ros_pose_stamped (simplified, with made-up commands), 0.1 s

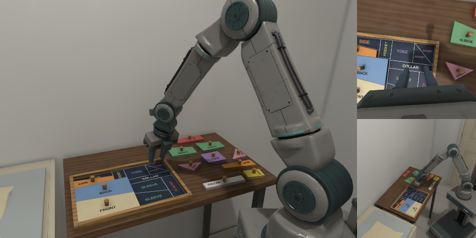R 416 -371 85, 20 -28 -94, -81 -59 0, 36. Base. Camera 340 449 554, 0 -93 -36, -100 -1 2
pose: {position: {x: 0.4160, y: -0.3711, z: 0.0849}, orientation: {x: 0.878, y: -0.446, z: 0.156, w: 0.080}}
gripper: {position: 0.0363}
base: {forward: 0.0000, left: 0.0000, turn_left: 0.000}

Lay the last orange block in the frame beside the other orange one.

pose: {position: {x: 0.3522, y: -0.3889, z: 0.0848}, orientation: {x: 0.872, y: -0.457, z: 0.154, w: 0.082}}
base: {forward: 0.0000, left: 0.0000, turn_left: 0.001}
